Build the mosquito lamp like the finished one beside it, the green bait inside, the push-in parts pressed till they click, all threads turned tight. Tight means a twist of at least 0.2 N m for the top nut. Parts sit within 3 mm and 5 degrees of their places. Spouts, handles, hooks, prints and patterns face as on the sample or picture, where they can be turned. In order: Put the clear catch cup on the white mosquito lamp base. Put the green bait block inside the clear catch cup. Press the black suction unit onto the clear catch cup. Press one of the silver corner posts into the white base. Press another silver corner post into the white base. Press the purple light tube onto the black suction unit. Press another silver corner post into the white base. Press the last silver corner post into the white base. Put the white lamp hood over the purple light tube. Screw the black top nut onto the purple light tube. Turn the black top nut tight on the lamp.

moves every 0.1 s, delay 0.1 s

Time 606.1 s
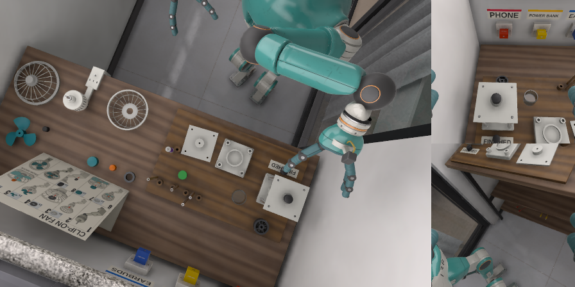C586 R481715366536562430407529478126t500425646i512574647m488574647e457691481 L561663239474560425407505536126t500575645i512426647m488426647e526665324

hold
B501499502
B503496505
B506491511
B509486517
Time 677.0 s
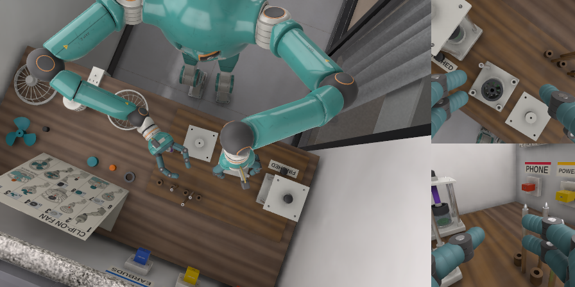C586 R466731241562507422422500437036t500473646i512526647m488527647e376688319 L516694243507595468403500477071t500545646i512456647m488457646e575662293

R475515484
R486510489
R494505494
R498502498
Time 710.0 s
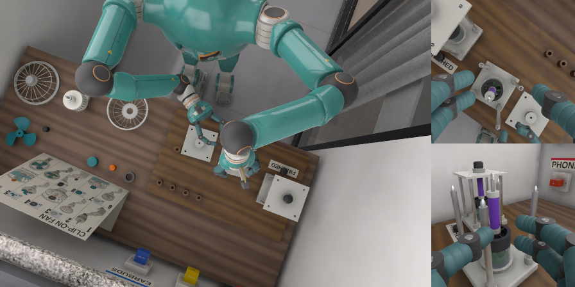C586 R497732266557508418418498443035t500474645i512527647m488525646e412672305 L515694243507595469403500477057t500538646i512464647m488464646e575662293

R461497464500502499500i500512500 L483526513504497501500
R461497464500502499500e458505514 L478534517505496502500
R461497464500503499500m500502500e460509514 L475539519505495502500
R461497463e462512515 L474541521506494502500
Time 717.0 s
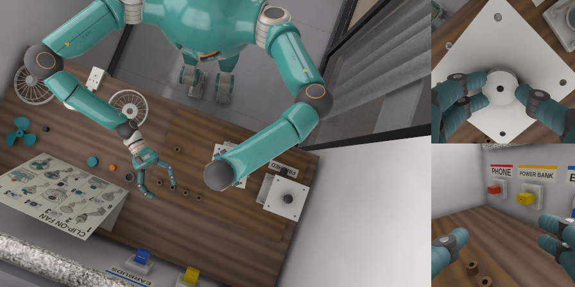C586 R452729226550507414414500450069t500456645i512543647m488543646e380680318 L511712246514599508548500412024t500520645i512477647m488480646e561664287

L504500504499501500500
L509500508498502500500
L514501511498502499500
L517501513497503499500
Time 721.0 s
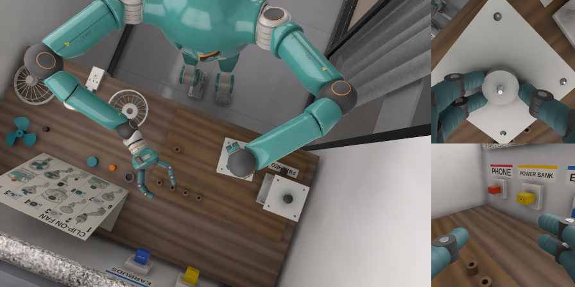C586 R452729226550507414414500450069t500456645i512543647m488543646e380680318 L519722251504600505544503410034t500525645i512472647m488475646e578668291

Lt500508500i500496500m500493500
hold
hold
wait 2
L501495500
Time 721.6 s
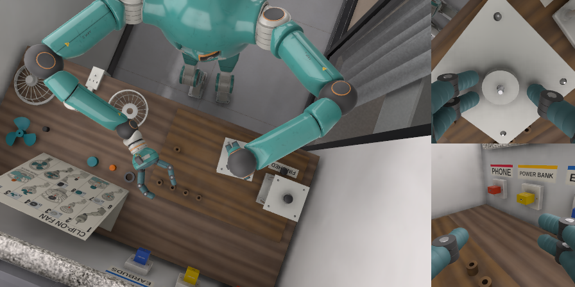C586 R452729226550507414414500450069t500456645i512543647m488543646e380680318 L519722251504600505543503410047t500533645i512468647m488468646e578668291

L502487500
L511481501500497500500e505491508
L526480504499493500500
L539482506498490501500
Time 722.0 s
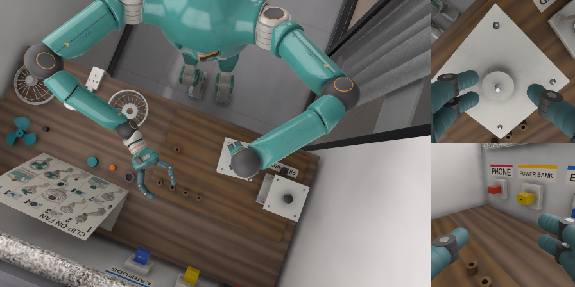C586 R452729226550507414414500450069t500456645i512543647m488543646e380680318 L524715252503600504548502412047t500533645i512468647m488468646e581666294

L547487506498488502500
L548500503498486502500
L545516498498485501500
L540529493497485501500
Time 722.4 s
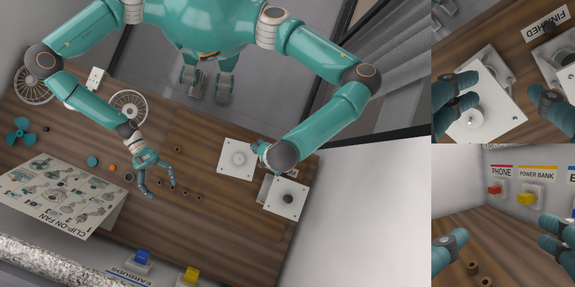C586 R453729226550507414414500450069t500456645i512543647m488543646e380680318 L542713254500600502562501421047t500533645i512468647m488468646e593668302

L534536491497485502500
L529540489498486502500
L526542488498487502500e513512509
L524544488497488501500e510510507
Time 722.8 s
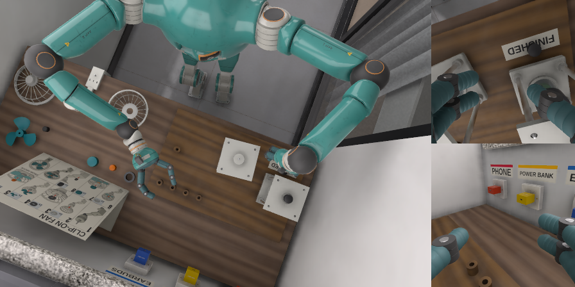C586 R452729226550507414414500450069t500456645i512543647m488543646e380680318 L557731249498600498579501439047t500533645i512468647m488468646e604676309

L522544488497488501500
L521543488498488502500
L519541488498489502500
L516534490498491501500
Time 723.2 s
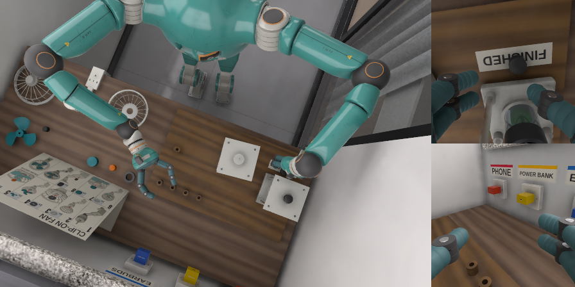C586 R452729226550507414414500450069t500456645i512543647m488543646e380680318 L565748244496600495588501452047t500533645i512468647m488468646e607680310

L511523494498494500500
L506513497499497500500
L503506498
L501502499
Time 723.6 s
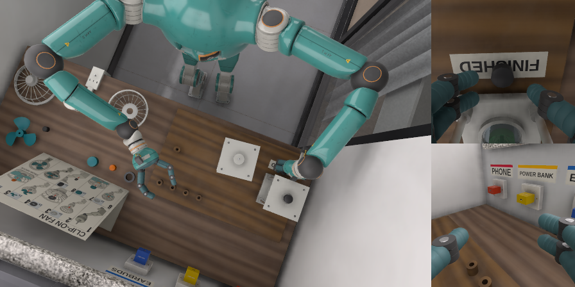C586 R452729226550507414414500450069t500456645i512543647m488543646e380680318 L569757241497600493591500459047t500533645i512468647m488468646e607683309

hold
hold
L499508500t500496500i500505499m500504500
L499516499t500495500
L499518499i500505500m500504500
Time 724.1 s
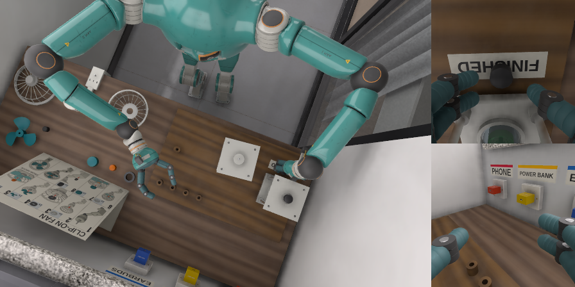C586 R452729226550507414414500450069t500456645i512543647m488543646e380680318 L569759241497600493591500459044t500531645i512470647m488470646e607684308

L499515499t500495500i500504500m500504500
L500509500t500495500i500504500m500504500
Lt500495500i500505500m500504500
Lt500495500i500505500m500504500
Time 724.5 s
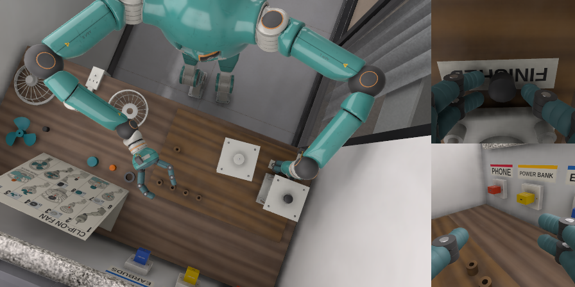C586 R452729226550507414414500450069t500456645i512543647m488543646e380680318 L569764241497600493591500459035t500526645i512474646m488474646e606685307

Lt500495500i500504500m500504500
Lt500495500i500505500m500504500
Lt500496500i500505500m500504500
Lt500495500m500504500
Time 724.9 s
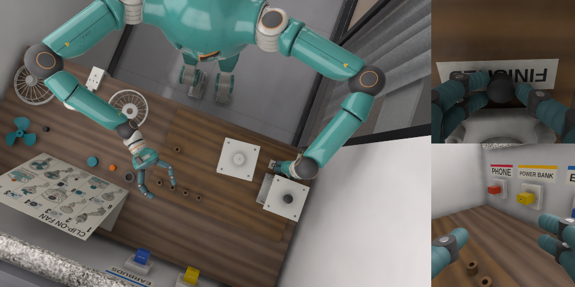C586 R452729226550507414414500450069t500456645i512543647m488543646e380680318 L569764241497600493591500459023t500520645i512480647m488479646e607685307

Lt500501500i500499500m500504500
L500499500t500499499i500501499m500499500
L499491500500499500500t500496499i500504499m500501500
L498481501i500504499
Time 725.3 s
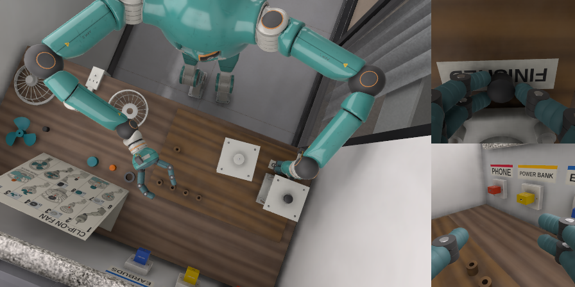C586 R452729226550507414414500450069t500456645i512543647m488543646e380680318 L569764241497600493591500459023t500520646i512480647m488480647e607684307

L493470505499496500500t500496499m500502499e502490507
L487461509500492500500
L483456512500490500500
L481456513500489500500
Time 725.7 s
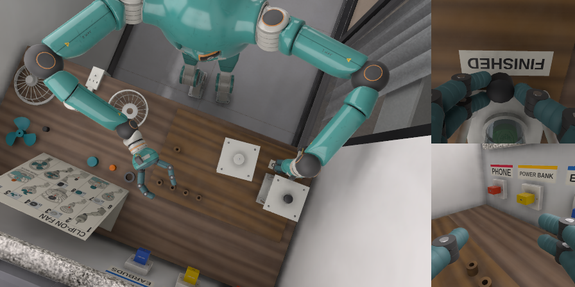C586 R452729226550507414414500450069t500456645i512543647m488543646e380680318 L565750243497600492594500467021t500519646i512480647m488480646e607680310

L480455513500488500500
L480454513501488500500
L477455513501488500500
L474458512500488500500e487483494
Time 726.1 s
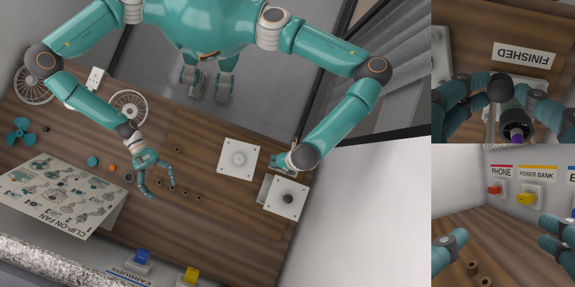C586 R452729226550507414414500450069t500456645i512543647m488543646e380680317 L558733249499600492598500481021t500519646i512480647m488480646e606677311

L469462510500487500500e482480491
L464466508501485500500
L457475506501485500500
L453484502500485500500
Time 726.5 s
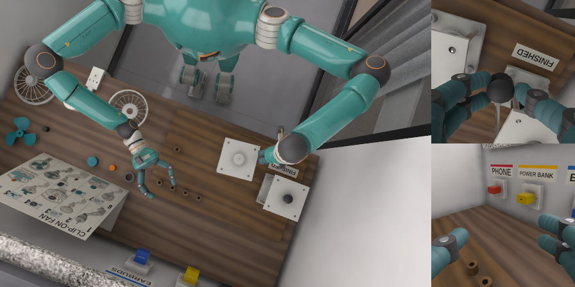C586 R452729226550507414414500450069t500456645i512543647m488543646e380681318 L545716253500600492600500501021t500519646i512480647m488480646e599670307

L453495499500487500500
L457501497500489500500
L467505497500492500500
L480505498500495500500
